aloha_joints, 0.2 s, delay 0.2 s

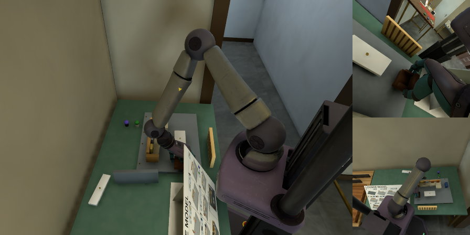R joints 18 58 31 110 140 -64 14, 339 -7 62, -2 3 -100, -89 -45 1, 53, tips 15 13 124, 24 81 125, 6 80 125, -10 43 56, -22 42 51. Torso joints 795. Base. Camera 112 560 889, 31 -67 -68, -89 -45 4
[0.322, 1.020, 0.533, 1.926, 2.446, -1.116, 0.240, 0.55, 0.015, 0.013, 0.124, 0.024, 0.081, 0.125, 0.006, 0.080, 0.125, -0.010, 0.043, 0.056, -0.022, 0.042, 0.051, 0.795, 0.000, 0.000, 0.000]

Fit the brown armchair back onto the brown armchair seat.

[0.322, 1.019, 0.534, 1.926, 2.447, -1.116, 0.241, 0.60, 0.015, 0.010, 0.124, 0.024, 0.084, 0.125, 0.006, 0.084, 0.125, -0.010, 0.042, 0.056, -0.021, 0.041, 0.052, 0.795, 0.000, 0.000, 0.000]
